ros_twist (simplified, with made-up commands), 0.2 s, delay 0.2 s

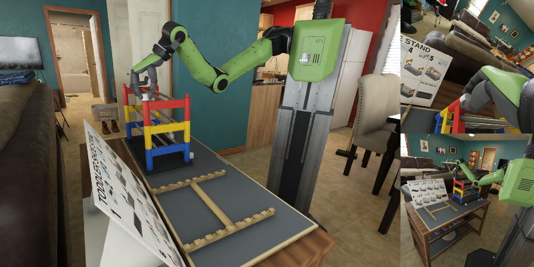R 631 -439 316, 0 0 -100, 68 -74 0, 15, tips 15 31 125, 21 60 127, 4 61 128, -10 40 66. Base. Camera 1142 100 441, -80 -49 -34, -53 85 3

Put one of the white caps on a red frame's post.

twist: {linear: {x: 0.000, y: 0.000, z: 0.000}, angular: {x: 0.00, y: 0.00, z: 0.00}}
gripper: {position: 0.040}
thumb: {thumb_x: 0.003, thumb_y: -0.007, thumb_z: -0.001}
index: {index_x: -0.001, index_y: 0.010, index_z: -0.003}
middle: {middle_x: 0.000, middle_y: 0.010, middle_z: -0.004}
ring: {ring_x: 0.000, ring_y: 0.000, ring_z: 0.000}
cmd_vel: {linear: {x: 0.000, y: 0.000}, angular: {z: 0.00}}
